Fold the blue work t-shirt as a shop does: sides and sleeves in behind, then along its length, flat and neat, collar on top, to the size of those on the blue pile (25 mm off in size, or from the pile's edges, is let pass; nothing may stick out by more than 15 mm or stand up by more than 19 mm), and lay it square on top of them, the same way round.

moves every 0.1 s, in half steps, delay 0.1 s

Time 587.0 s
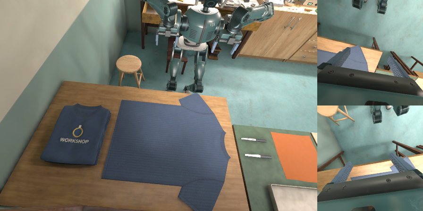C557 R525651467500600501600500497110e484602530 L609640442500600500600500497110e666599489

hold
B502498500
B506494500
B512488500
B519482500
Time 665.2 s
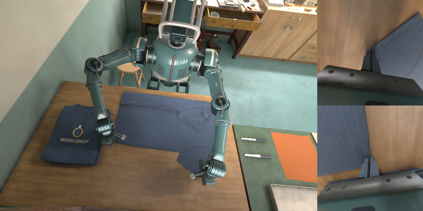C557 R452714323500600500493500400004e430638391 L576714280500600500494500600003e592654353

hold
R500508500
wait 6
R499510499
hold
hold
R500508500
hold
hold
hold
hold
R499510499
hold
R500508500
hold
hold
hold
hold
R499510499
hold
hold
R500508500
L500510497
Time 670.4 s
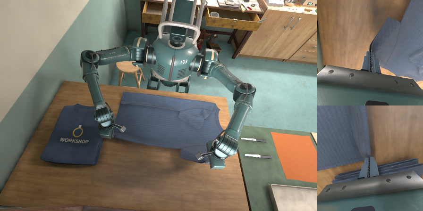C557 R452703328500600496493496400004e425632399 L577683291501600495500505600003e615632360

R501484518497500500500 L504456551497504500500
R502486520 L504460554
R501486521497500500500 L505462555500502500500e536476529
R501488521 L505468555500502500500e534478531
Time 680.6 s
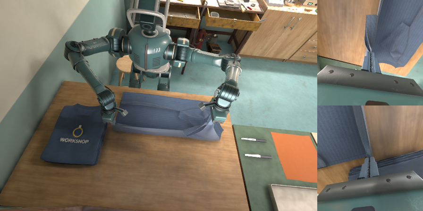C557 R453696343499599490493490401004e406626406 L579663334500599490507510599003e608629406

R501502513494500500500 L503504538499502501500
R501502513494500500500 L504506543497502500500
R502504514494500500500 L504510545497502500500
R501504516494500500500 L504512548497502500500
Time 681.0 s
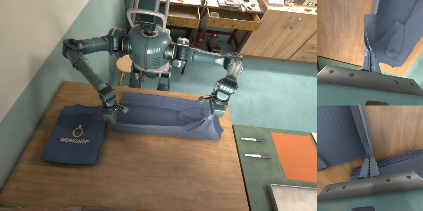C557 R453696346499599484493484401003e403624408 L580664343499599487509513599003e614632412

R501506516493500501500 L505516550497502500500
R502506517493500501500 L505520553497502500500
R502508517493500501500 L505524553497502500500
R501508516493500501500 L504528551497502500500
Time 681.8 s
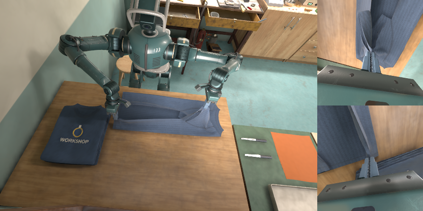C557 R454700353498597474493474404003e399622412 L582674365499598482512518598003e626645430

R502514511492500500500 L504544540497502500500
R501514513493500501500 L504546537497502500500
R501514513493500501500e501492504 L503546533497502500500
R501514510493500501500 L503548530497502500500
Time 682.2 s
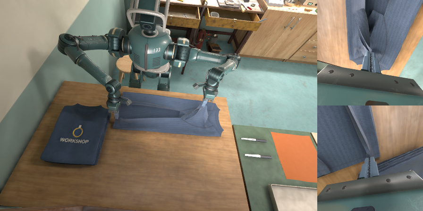C557 R454703356498595468493468406003e398622413 L583684373498598479514521597003e629653439

R503514509494500500495 L503546524497502500500
R503514509494500500500 L502544520497502500500
R501514507494500500500 L501542518497502500500e499528528
R501512504494500500500 L501542516
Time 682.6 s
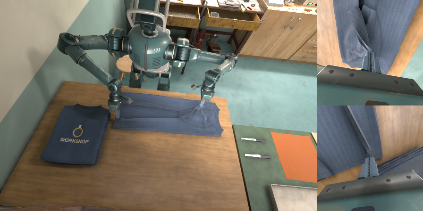C557 R454705358497593463493463407002e398621414 L583694379498597477515523596003e630659448

R500512503494500500500 L502538511497502500500
R500510503494500500500e496512496 L503534509
R500508503496500501500e490518495 L501528507
R500508503496500501500e489518497 L501524504499502499500
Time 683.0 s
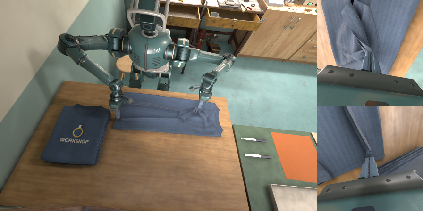C557 R454708359497592460493460409002e398623413 L584702382498597475517525595003e630663453

Re497512497 L501514501
L500504500
hold
hold
hold
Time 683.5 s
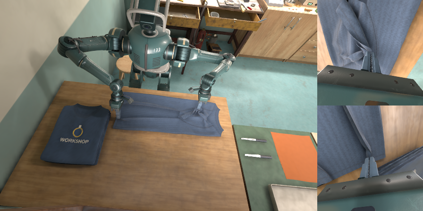C557 R455709360497591458493458410002e396625413 L584706382498597475518525595003e630664454

R500502500 L500504500
R500506500 L500508500
R500508500 L500510500
R500506500500500500514 L500508500499500501513
R500504500 L500506500
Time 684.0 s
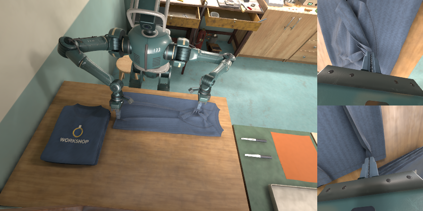C557 R455710360497591458493458410002e396625412 L584707382498597475518525595003e630664455

R500502503500500500520 L501504501500500500520
R501500507 L501498504
R500494514 L500492508
R501484518503500500500 L498482510503500500500
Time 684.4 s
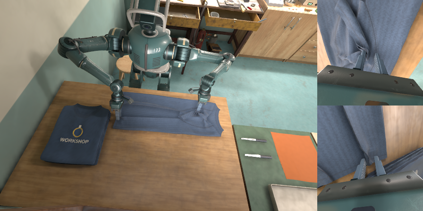C557 R455711360497591458493458410025e396626412 L584708383498597474517526595026e630664456

R501476521506500500500 L500472511508498500500
R501464518510500499500 L500462508513498499500
R500454514514500498500 L501454507518498499500
R500446508517500498500 L501446504521496499500
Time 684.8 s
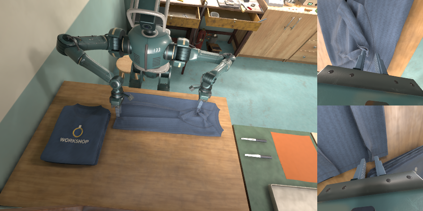C557 R455705365497592462493462408025e395623415 L584702385498598479517521596026e630663453

R500446503518500499500 L500444500521496499500
R500448497517500501500 L500448497521498499500
R500456494514500500500 L499454496518498499500
R500474494 L499474499510498499500
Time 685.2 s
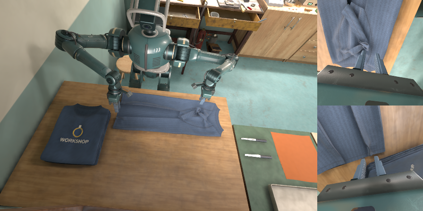C557 R455694365498596474492474404025e394619418 L584690385499600495514505599026e630656443

R500492497503500500500 L500492500
hold
R500500500
hold
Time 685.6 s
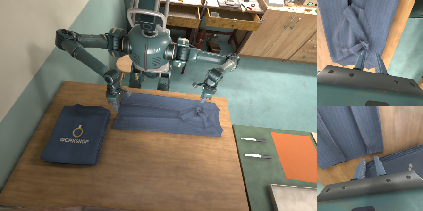C557 R455690365498597477493477403025e395619418 L584687385500600499514501599026e629654440

hold
L500502500
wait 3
L488508473501496501480
L476516448501492501500
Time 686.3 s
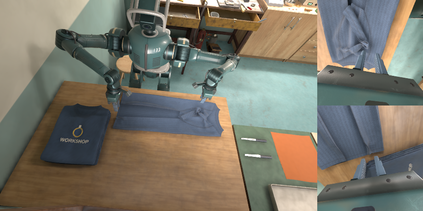C557 R455690365498597477493477403025e395619418 L584687385500600499514501599026e629654440

L469520441500490500500
L472520447500488500500e482464451
Re501494501 L473520448500488500500e480466453
L476516451499490499500
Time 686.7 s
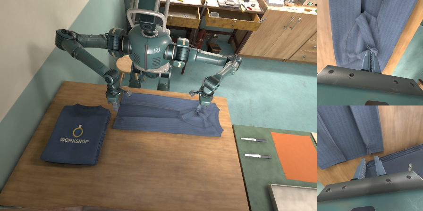C557 R455690365498597477492477403025e395619418 L579691375499600501508500600003e626647430

L477520455500490500500
L479520460499490501500
L481520465499490501500
L484520468500490500500
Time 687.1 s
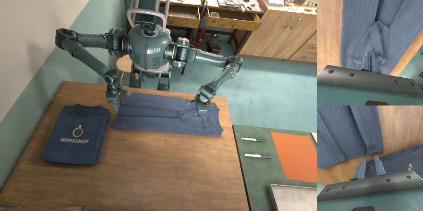C557 R455690365498597477493477403025e395618418 L573695364500600501498499600003e622643420

L485520475500490500500
L488520481500490500500
L491520487500490500500
L492520491500490500500
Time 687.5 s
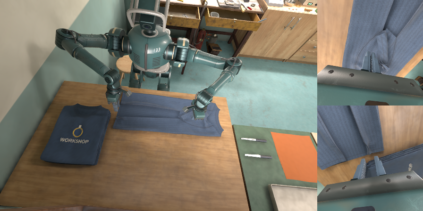C557 R455690365498597477493477403025e395618418 L570699359500600501492499600003e618642414

L494522497
L497524500
L497526500
L496524501
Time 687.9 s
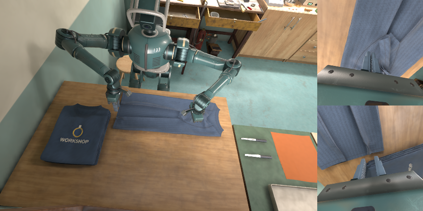C557 R455690365498597477493477403025e395618418 L569705357500600501486499599003e618643413

L496520501
L496514501
L494508503
L494502505
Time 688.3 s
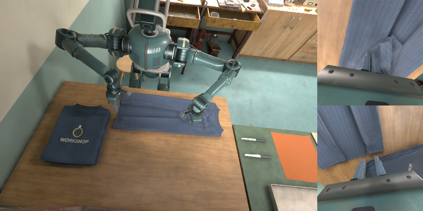C557 R455690365498597477492477403025e395618418 L568709357500600501486499599003e617644412

L491500511
L490498515
L485498519
L485500522
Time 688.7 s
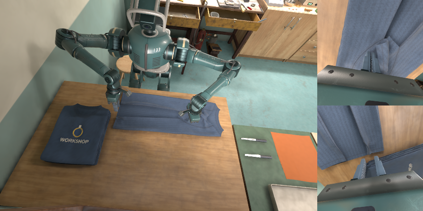C557 R455690365498597477492477403025e395618418 L566709360500600501486499599003e617644412

L485500528
L483500529e505496509
L482500531e504494507
L482500531e503496506
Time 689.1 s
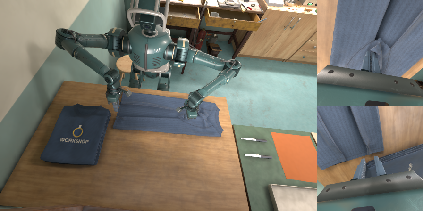C557 R455690365498597477492477403025e395618418 L563709364500600501486499599003e618644414

L485500531
L485500531
L485498528
L486500526
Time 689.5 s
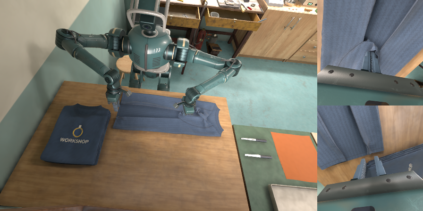C557 R455690365498597477493477403025e395618418 L559709371500600501486499599003e619643415

L489500524
L489500521
L492496518
L495492515
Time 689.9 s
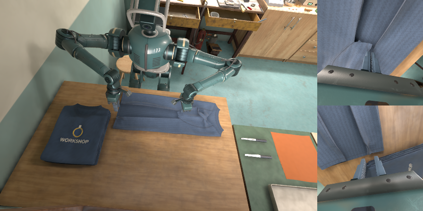C557 R455690365498597477492477403025e395618418 L556709377500600501486499599003e619644416

L497488511
L497486508
L501482504500504500500
L507478502499508499500
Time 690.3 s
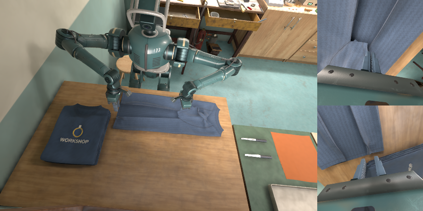C557 R455690365498597477492477403025e395618418 L555707380499600501486499599003e620643417

L514476500500508500500
L521474499500508500500
L531470498500510500500
L537464498500510500500
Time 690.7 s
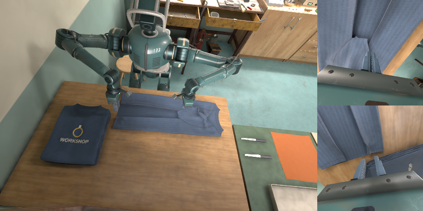C557 R455690365498597477492477403025e395618418 L558701380500600501492499600003e622643420

L542462499500508500500
L548460499500508500500
L554456499501510499500
L555456498500508500500
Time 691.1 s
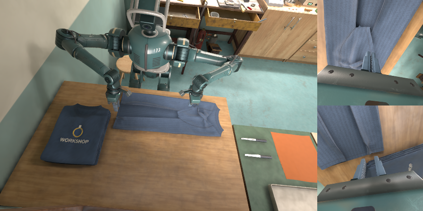C557 R455690365498597477492477403025e395618418 L567693380499600500499500600003e625646427

L535472500500504500500
hold
hold
L499502499
